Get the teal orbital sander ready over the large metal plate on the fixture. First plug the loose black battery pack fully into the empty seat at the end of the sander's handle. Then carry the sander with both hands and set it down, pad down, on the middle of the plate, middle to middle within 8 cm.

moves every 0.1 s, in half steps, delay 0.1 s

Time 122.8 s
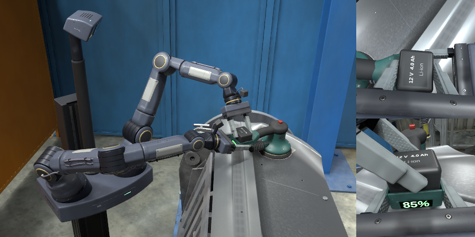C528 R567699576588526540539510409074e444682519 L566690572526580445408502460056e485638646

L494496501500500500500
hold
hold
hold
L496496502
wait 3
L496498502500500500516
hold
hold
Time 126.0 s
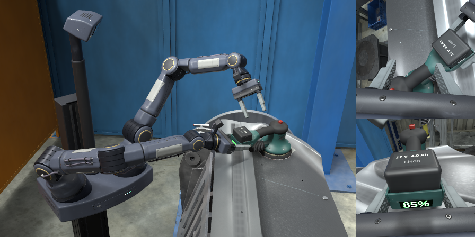C528 R567699576588526540539509409074e444682519 L579671582530575441421554528066e495647654

L515520517508528477500e520526520
L515524517508528477500
L515526515508528477500
L515526515508530475500
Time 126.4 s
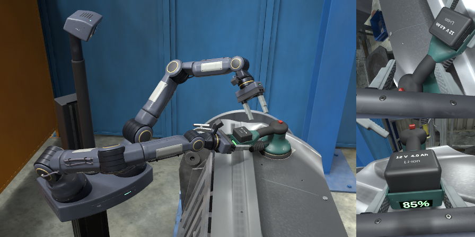C528 R567699576588526540539509409074e444682519 L583676585530573439439564546066e499653658

L515526515508528477500
L515530513508528477500
L515536507508526479500
L517552489505518484500
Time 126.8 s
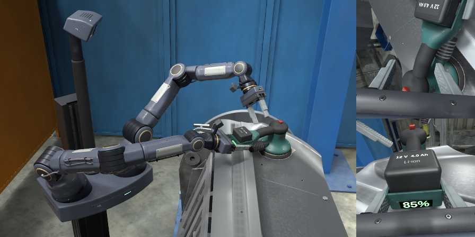C528 R567699576588526540539509409074e443682519 L587682588529572437462570561066e503659662

L516562473503510492500
L513556469e530530497
L508534475e523520494
L503516486e512510495
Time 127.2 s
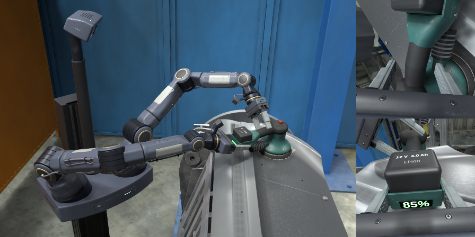C528 R567699576588526540539509409074e443682519 L591693584528571436473570566066e508665663

Le506504497
hold
L498498502500500500460
L498498502500500500460
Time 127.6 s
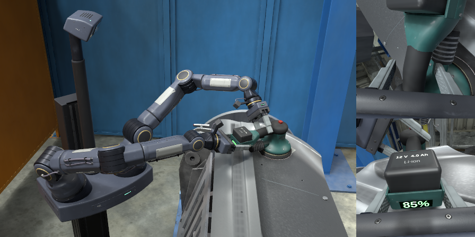C528 R567699576588526540539509409074e443682519 L592696582529571436473570566066e510666662

L496498502500500500460
L496496502500498500463
hold
hold
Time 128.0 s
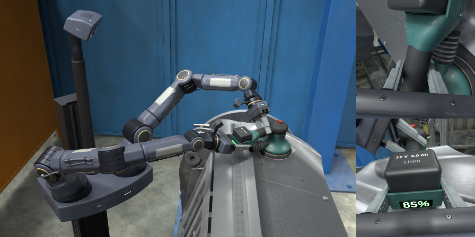C528 R567699576588526541540509409074e443682519 L592696582529571436472570566037e509666662

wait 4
R497474490 L497474492500500500500
R498448478500502500500 L496448480500502500500
R496434453498504498500 L494432453498504498500
R490442431498506496500 L490432431496506496500
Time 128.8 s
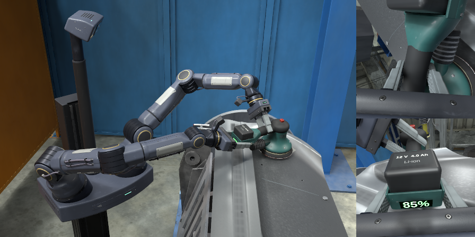C528 R567694573587528540539509408074e443682518 L592691580528572436471570566037e510665660

R492466411498506496500 L490456409496506496500e535504447
R495484399496506496500 L495476399496506496500
R497498397496506498500 L495490395494508497500
R495496397496508498500 L495488397494508497500
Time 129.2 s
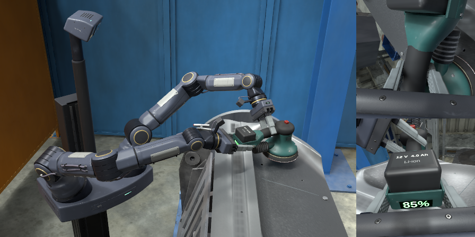C528 R566689554589527536536507407074e439684511 L591685560527570434475571565037e516664649

R493496399496508498500 L493488397494508497500
R493496397496508498500 L493488397494508497500
R495498395496508498500 L494490393494508497500
R495498395496508496500 L494488393494506495500
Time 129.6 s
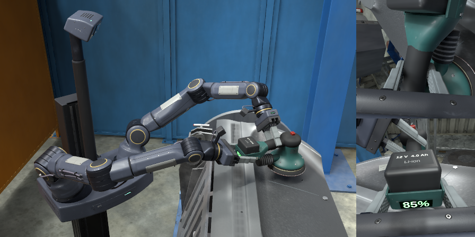C528 R565688533591528532532503405074e436688504 L591685538523568430478573564037e522667635

R495498397496508498500 L493488395494506495500e525528406
R495498399496508498500 L493490397494506497500
R494508409498508498500 L494500407494506497500
R495520423498508498500 L495512421496506496500
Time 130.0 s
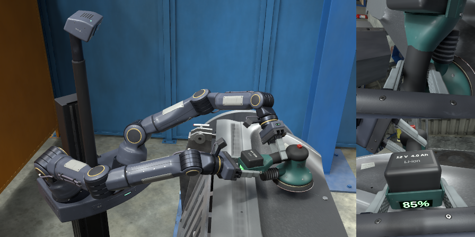C528 R565689512592528528529501404074e435693501 L591686516521566428481575563037e527671616

R496534453 L494526455496504498500
R497542484 L495534486
R496534502 L496528504
R496524504 L493516505
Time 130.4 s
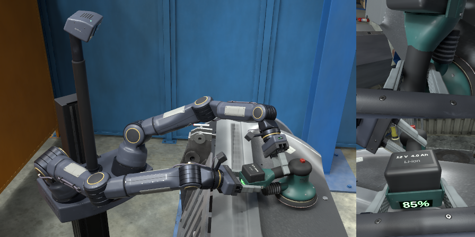C528 R565697504593528526527499404074e434698499 L591694507520565427482576563037e528676607

R494516499 L494508503
R494512497 L494504501498500498500
R496508500 L494500503
hold
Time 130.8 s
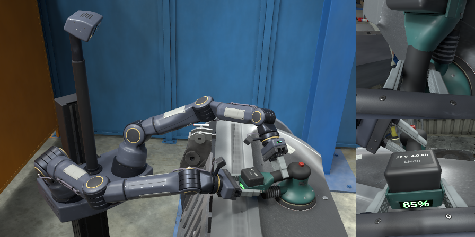C528 R565700504593526526527499404074e433701498 L590697507521565427483576563037e529677609

hold
hold
R496498502500500500500
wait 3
R496498502500500500526
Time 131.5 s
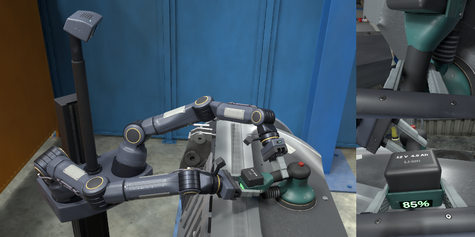C528 R564700504593526526527499404074e433702497 L590697507521565426483576562037e529677610

hold
hold
hold
hold
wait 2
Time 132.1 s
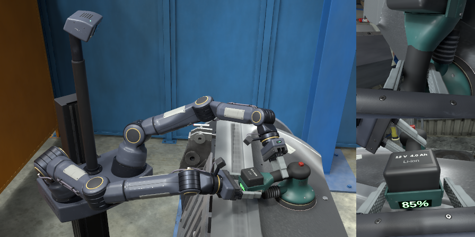C528 R565700504593526526527499404100e433702497 L590697507520565426484576562037e529677610

hold
R486494499500502500500 L498502502500498502529
R459488490500502502500
R432478480
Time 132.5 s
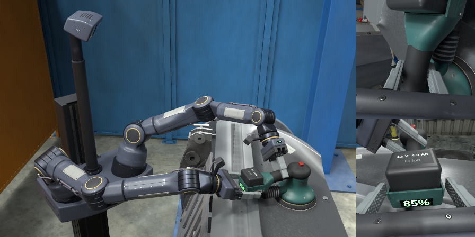C528 R563700504593526525526499404100e433701497 L590697507520565427483576562037e529677610

R418468477
R420458479 L496500500498500500500
R429450482 L496500500
R441450487
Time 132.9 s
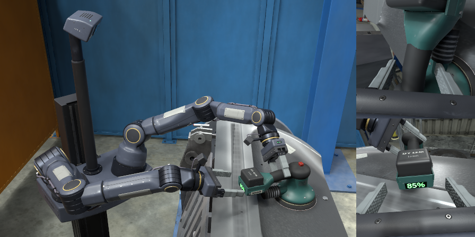C528 R548693499593527525526499403100e418696486 L590697508521564426483577562066e529677610

R453458490
R466472493 L493490509
R480484496 L488470527
L484446549
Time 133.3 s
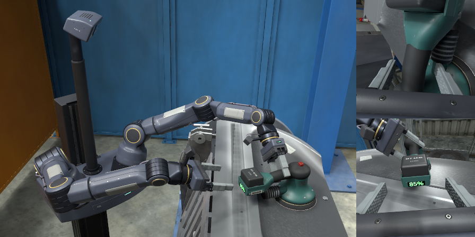C528 R539686497593527525526499403100e409692483 L590696508521564426483577562066e529677611

L478426562
L478418566
L479420558
L482434549
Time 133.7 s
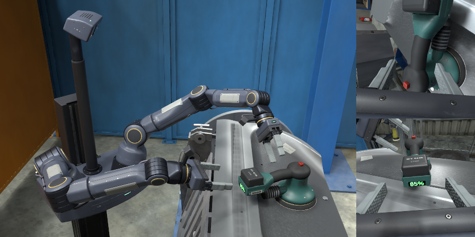C528 R539686497593527525526499403100e409691482 L587682521521564426483577562066e526669620

L485446537
L490464525e496494504
hold
hold
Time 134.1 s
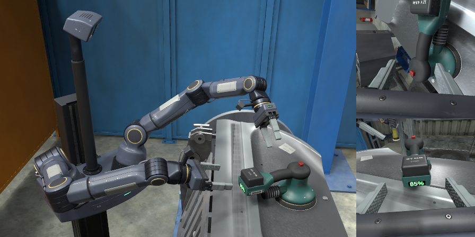C528 R539686497593527525526499403100e409692482 L585672528521564426483577562066e522664624

hold
hold
hold
hold
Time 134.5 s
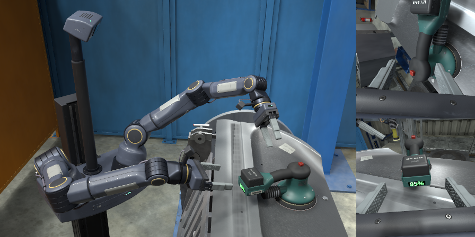C528 R539686497593527525526499403100e409692483 L585672528521564426483577562066e523665624

hold
hold
hold
hold
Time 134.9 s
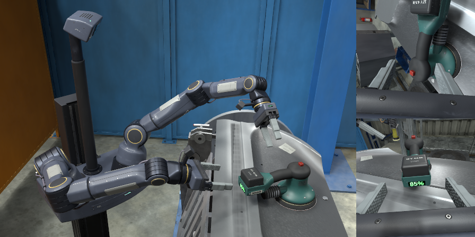C528 R539686497593527525526499403100e409692483 L585672528521564426483577562066e523665624

done
